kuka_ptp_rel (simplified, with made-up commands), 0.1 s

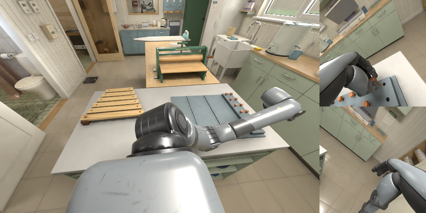R joints 80 53 -44 95 -117 94 -129, 586 -68 339, 0 0 -100, 100 0 0, 96, tips 17 -13 122, 29 106 123, 6 107 125, -18 107 121. L joints 37 15 12 76 6 -77 5, 703 373 98, 1 0 -100, -99 -17 -1, 8, tips 17 -36 123, 25 -60 124, 6 -61 124, -13 -40 61. Torso joints 710. Base. Head 83 45. Camera 61 81 588, 8 71 -70, 99 -12 0

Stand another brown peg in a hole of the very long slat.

L: PTP_REL {A1 -1.89, A2 0.13, A3 1.26, A4 4.22, A5 -1.28, A6 -2.47, A7 1.50}
L: GRIP(0.0)
L: SET_index({index_x 0.0, index_y 1.1, index_z 0.1})
L: SET_middle({middle_x 0.0, middle_y 1.1, middle_z 0.1})
